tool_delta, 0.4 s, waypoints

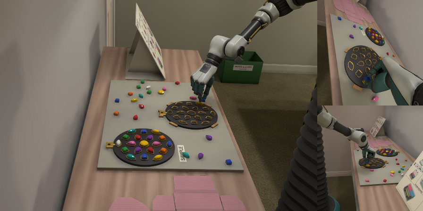R 220 652 1258, 1 100 0, -70 1 -72, 3, tips 15 33 125, 16 58 126, 7 44 68, -10 41 60, -22 40 54. Base. Camera 1510, 3 49 87, 100 -6 0

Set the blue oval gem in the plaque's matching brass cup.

R539514500500500547497t501506498i501493498m500500500r500500501l500500500 B500500500
